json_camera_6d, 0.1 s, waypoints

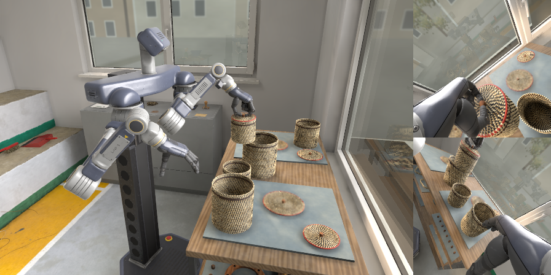R -99 116 989, 4 92 40, 96 -15 24, 96, tips 15 -12 123, 21 106 124, 4 106 125, -13 107 122, -28 104 102. L 169 -92 1275, 8 92 37, -97 -2 26, 2, tips 19 -34 106, 18 -58 108, 7 -45 63, -10 -43 56, -22 -42 51. Base. Camera 752, -1 -92 -39
{"right": {"position": [-0.099, 0.116, 0.989], "rotation": [-0.282, -0.374, 0.883, 0.959, -0.148, 0.243], "gripper": 0.096, "thumb": [0.015, -0.012, 0.123], "index": [0.021, 0.106, 0.124], "middle": [0.004, 0.106, 0.125], "ring": [-0.013, 0.107, 0.122], "little": [-0.028, 0.104, 0.102]}, "left": {"position": [0.169, -0.092, 1.275], "rotation": [-0.246, 0.382, -0.891, -0.966, -0.022, 0.257], "gripper": 0.002, "thumb": [0.019, -0.034, 0.106], "index": [0.018, -0.058, 0.108], "middle": [0.007, -0.045, 0.063], "ring": [-0.010, -0.043, 0.056], "little": [-0.022, -0.042, 0.051]}, "base": [0.000, 0.000, 0.000]}

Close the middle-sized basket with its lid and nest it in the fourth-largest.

{"right": {"position": [-0.099, 0.116, 0.990], "rotation": [-0.272, -0.374, 0.887, 0.962, -0.141, 0.235], "gripper": 0.096, "thumb": [0.015, -0.012, 0.123], "index": [0.021, 0.106, 0.124], "middle": [0.004, 0.106, 0.125], "ring": [-0.013, 0.107, 0.122], "little": [-0.028, 0.104, 0.102]}, "left": {"position": [0.150, -0.039, 1.235], "rotation": [-0.236, 0.380, -0.894, -0.969, -0.020, 0.248], "gripper": 0.000, "thumb": [0.019, -0.046, 0.099], "index": [0.021, -0.044, 0.100], "middle": [0.007, -0.044, 0.064], "ring": [-0.010, -0.042, 0.056], "little": [-0.021, -0.041, 0.051]}, "base": [0.000, 0.000, 0.000]}
